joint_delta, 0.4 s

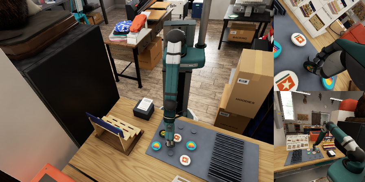R joints 1 55 94 -8 0, 695 7 943, 4 0 -100, 100 -1 4, 12, tips 15 34 124, 24 60 126, 7 60 125. Torso joints 782. Base. Camera 1194 41 1845, -69 -26 -68, -23 96 -13

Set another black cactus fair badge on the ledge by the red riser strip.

R500500500500500489t500504500i500490500m499491500 B500500500
